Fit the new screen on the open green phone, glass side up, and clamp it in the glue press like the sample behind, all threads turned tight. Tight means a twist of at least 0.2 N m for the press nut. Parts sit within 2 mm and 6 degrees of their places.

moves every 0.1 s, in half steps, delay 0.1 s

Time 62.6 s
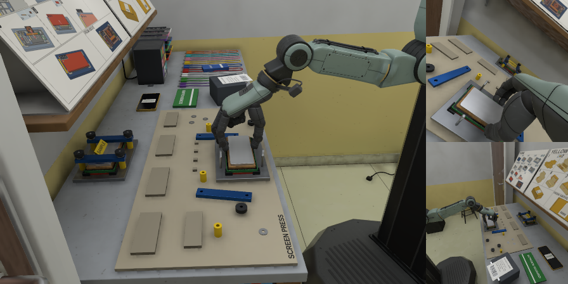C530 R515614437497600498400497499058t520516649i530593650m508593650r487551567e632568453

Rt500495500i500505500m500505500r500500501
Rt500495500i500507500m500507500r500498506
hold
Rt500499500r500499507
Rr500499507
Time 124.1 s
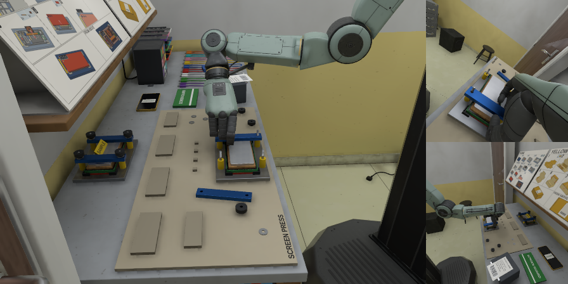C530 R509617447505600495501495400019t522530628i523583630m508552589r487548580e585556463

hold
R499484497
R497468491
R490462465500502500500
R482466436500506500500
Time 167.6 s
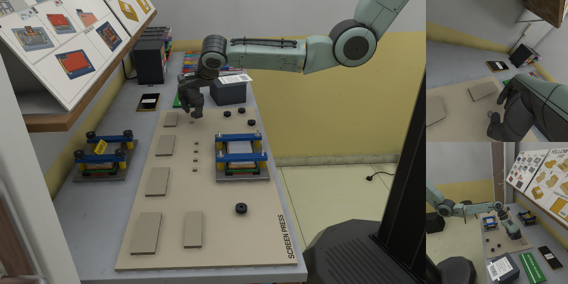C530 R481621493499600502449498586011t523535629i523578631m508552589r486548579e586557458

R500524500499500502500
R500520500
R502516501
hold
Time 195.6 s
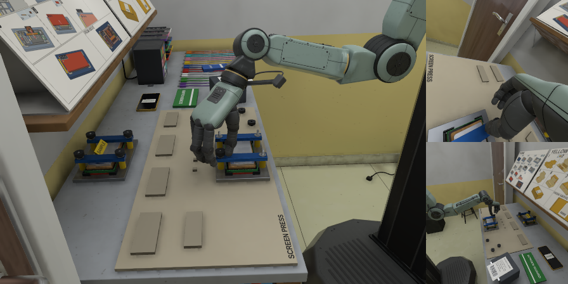C530 R500609414499600499429498430039t523522650i531580649m508580650r486548579e603564450

R474498502498478499500t496512498
R477500512500478500500t493509498
R483500522499476502500t491508499
R491500529500476500500t488501500
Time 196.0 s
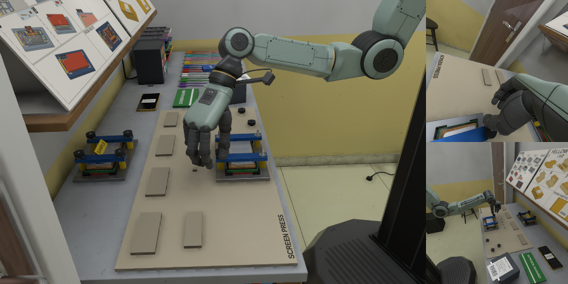C530 R497609414499600498442498419022t527539647i531580649m508580650r486548579e595561450

R508502530500476500500t490495501
R520502523500476500500t491490502
R527504515501476498500t496487502
R530504505503476499500t500487503
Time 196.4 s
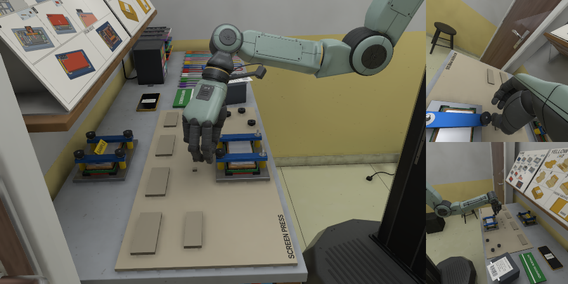C530 R498608419498600498458497409021t513540647i531580649m508580650r486548579e592560452

R533502496501478498500t505489502
R531502487501478498500t508493502
R523502480501476498500t509498501
R515502473501476498500t509503500
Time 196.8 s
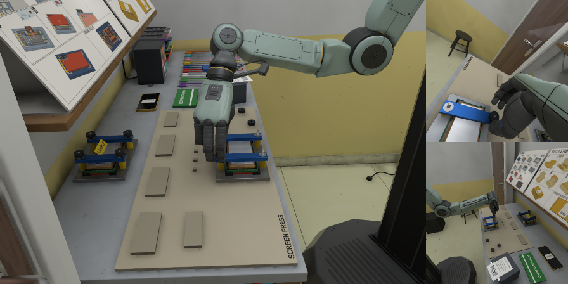C530 R503609419499600498472498404036t513525649i531580649m508580650r486548579e593561452

R503500471501478498500t507507500
R493500475499478497500t504511499
R483500482498476499500t500513498
R478500489500476500500t495514498
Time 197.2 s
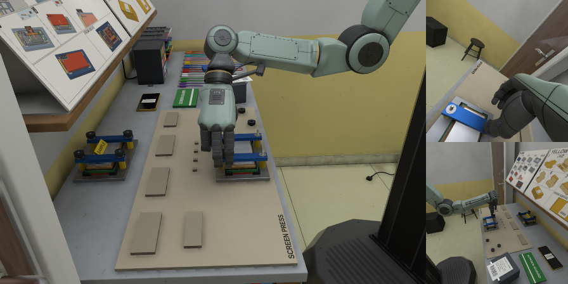C530 R505609413500600498492498400035t527526650i531580649m508580650r486548579e586557450

R475498500500476500500t492510498
R474498511499476502500t490505499
R478500523500476500500t489498500
R486502531500478500500t491493501
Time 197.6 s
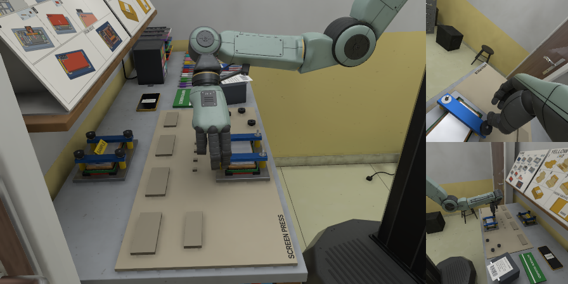C530 R500609413500600498510498401018t524543646i531580649m508580650r486548579e577552450

R495502536502488501500t493489502
R504502535t497490502
R515502526t500493502
R524502518t503498501
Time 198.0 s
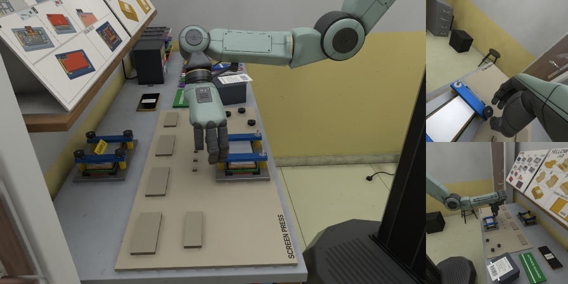C530 R500609420500600498518498402029t515533648i531580649m508580650r486548579e576552452

R518502510t504500501
Rt504501500
Rt502501500
hold
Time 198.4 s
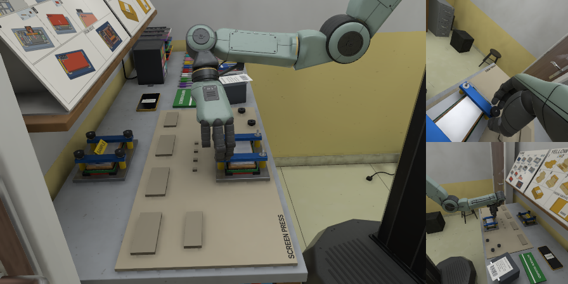C530 R503609422500600498518498402030t519532649i531580649m508580650r486548579e578553453

Rt500503500m500498500
Rt500506500i500497501m500495500
R500500500500502500500m500495500
R500500500500506500500t500505500i500496500m500495500
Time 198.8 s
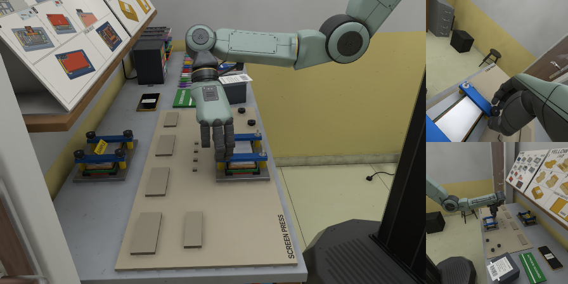C530 R503609422500600498518498402024t519535649i531579650m508577650r486548579e578553453

R500500500500516500500t500500499i500494500m500495500
R500500500500546500500i500494500m500495500
R502500501500574500500i500497500m500500499
R504500501500582500500t501512497i499497498m499496497r500500499
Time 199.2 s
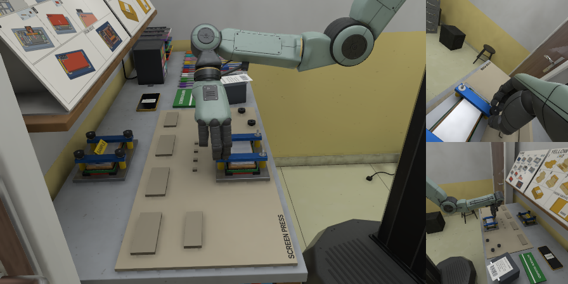C530 R502609422500600499500499400020t519535649i531574651m509574651r486548579e583556453

R504500501499580502500t503522494i498494497m499490495r500500496
R500500500499576502500t503528491i498489495m499485494
R500500500499572502500t504525492i498488496r500500496
R501500498499568502500r500500497
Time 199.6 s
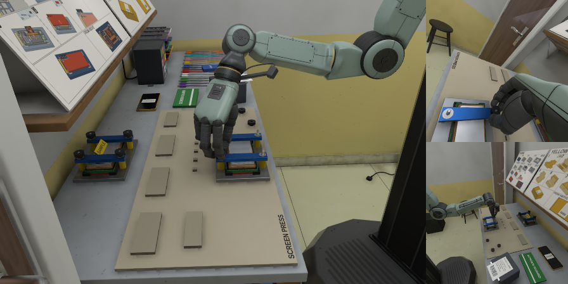C530 R503610422500600499437499423014t519540648i531573649m508574650r486548576e606565452

R499498497500564500500r500500497
R498500499500560500500r500501497
R500500500501558503500i498490496r500501497
R500500500501556503500t504518494i498493497m499490496r500501497
